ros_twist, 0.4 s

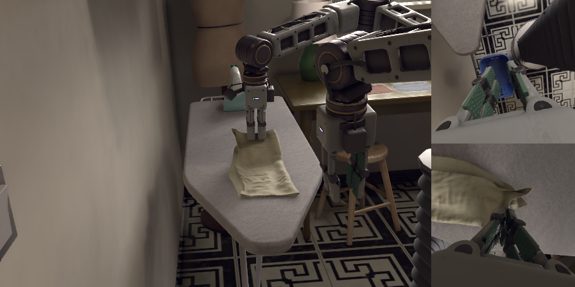R 485 -486 962, -1 -12 -99, -17 -98 12, 3. L 448 38 1034, -7 -18 -98, -100 3 6, 28. Camera 763 789 1415, -12 -93 -34, -99 15 -7

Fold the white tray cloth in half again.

right_twist: {linear: {x: 0.000, y: 0.000, z: 0.000}, angular: {x: 0.00, y: 0.00, z: 0.00}}
right_gripper: {position: 0.000}
left_twist: {linear: {x: 0.000, y: 0.000, z: 0.000}, angular: {x: 0.00, y: 0.00, z: 0.00}}
left_gripper: {position: 0.028}
